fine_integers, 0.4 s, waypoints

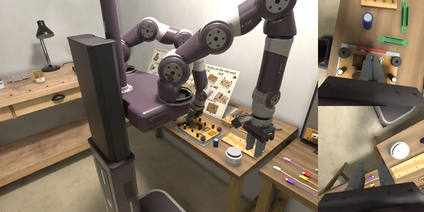R 239 -417 156, 0 1 -100, 32 95 1, 33. L 349 25 37, 0 42 -91, 100 -1 0, 5. Base. Camera -385 -696 678, 52 71 -47, 79 -61 -5
23875,-41669,15649,5076,30980,216,3324,34936,2535,3695,-19897,-19677,-4401,495,0,0,0

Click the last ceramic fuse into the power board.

23824,-41640,15662,5076,30979,212,3324,34872,2518,2647,-19910,-19690,-4404,0,-8,0,0
